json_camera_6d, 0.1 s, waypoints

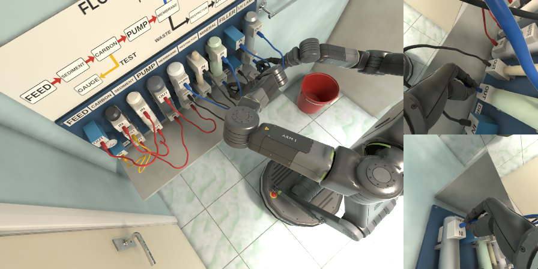R 265 -321 991, -79 -38 47, 5 73 68, 0, tips 13 41 123, 24 49 125, 6 54 126, -10 41 64, -21 39 57. L 122 -213 962, -55 -49 68, 29 -87 -39, 0, tips 13 -44 124, 25 -50 126, 6 -54 127, -9 -40 64, -21 -40 57. Base. Camera 972, -11 -36 -92
{"right": {"position": [0.265, -0.321, 0.991], "rotation": [0.607, -0.562, 0.561, 0.050, 0.732, 0.679], "gripper": 0.000, "thumb": [0.013, 0.041, 0.123], "index": [0.024, 0.049, 0.125], "middle": [0.006, 0.054, 0.126], "ring": [-0.010, 0.041, 0.064], "little": [-0.021, 0.039, 0.057]}, "left": {"position": [0.122, -0.213, 0.962], "rotation": [-0.785, 0.022, -0.619, 0.286, -0.874, -0.394], "gripper": 0.000, "thumb": [0.013, -0.044, 0.124], "index": [0.025, -0.050, 0.126], "middle": [0.006, -0.054, 0.127], "ring": [-0.009, -0.040, 0.064], "little": [-0.021, -0.040, 0.057]}, "base": [0.000, 0.000, 0.000]}

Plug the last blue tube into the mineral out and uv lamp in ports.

{"right": {"position": [0.264, -0.321, 0.991], "rotation": [0.603, -0.568, 0.561, 0.049, 0.728, 0.684], "gripper": 0.024, "thumb": [0.016, 0.026, 0.125], "index": [0.024, 0.066, 0.126], "middle": [0.006, 0.067, 0.125], "ring": [-0.010, 0.041, 0.066], "little": [-0.021, 0.039, 0.058]}, "left": {"position": [0.121, -0.214, 0.963], "rotation": [-0.783, 0.017, -0.622, 0.293, -0.872, -0.393], "gripper": 0.025, "thumb": [0.015, -0.026, 0.124], "index": [0.025, -0.069, 0.126], "middle": [0.006, -0.067, 0.125], "ring": [-0.010, -0.040, 0.066], "little": [-0.021, -0.040, 0.059]}, "base": [0.000, 0.000, 0.000]}
